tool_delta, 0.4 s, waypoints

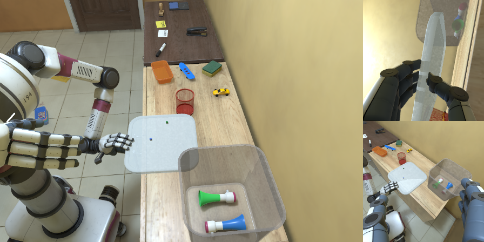R -256 387 313, 59 61 54, 76 -17 -63, 126, tips 0 -75 145, 23 74 147, 0 74 147, -23 74 147. L -221 832 624, 88 -39 -28, 39 92 -7, 0, tips 0 8 143, 23 -9 148, 0 -9 147, -23 -8 147. Camera 903, -1 74 67, 100 1 0

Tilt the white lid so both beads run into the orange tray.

R500500500 L469453511499496501501t500476487i500522488m500519490r500520490
